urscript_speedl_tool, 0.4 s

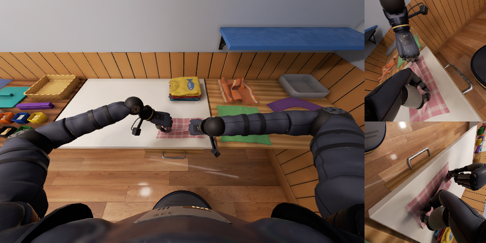R 99 543 355, 39 71 59, -91 41 10, 0, tips 14 41 123, 17 53 124, 6 45 63, -10 43 56, -22 42 51. L -85 543 342, 0 100 10, -100 0 -2, 0, tips 15 -40 123, 17 -53 125, 6 -45 63, -10 -43 56, -22 -42 51. Base. Head 0 53. Camera 1377, 0 80 60, 100 0 0

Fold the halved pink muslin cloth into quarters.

speedl(in_tool([0.015, 0.002, -0.003, 0.00, 0.00, 0.00]), a=5) # right
rq_move(255) # right
set_thumb([0.000, 0.000, 0.000]) # right
set_index([0.000, 0.000, 0.000]) # right
set_middle([0.000, 0.000, 0.000]) # right
set_ring([0.000, 0.000, 0.000]) # right
set_little([0.000, 0.000, 0.000]) # right
speedl(in_tool([0.011, 0.004, 0.006, 0.00, 0.00, 0.00]), a=5) # left
rq_move(254) # left
set_thumb([0.000, 0.000, 0.000]) # left
set_index([0.000, 0.000, 0.000]) # left
set_middle([0.000, 0.000, 0.000]) # left
set_ring([0.000, 0.000, 0.000]) # left
set_little([0.000, 0.000, 0.000]) # left
set_base([0.000, 0.000, 0.000])
set_head([0.00, 0.00])
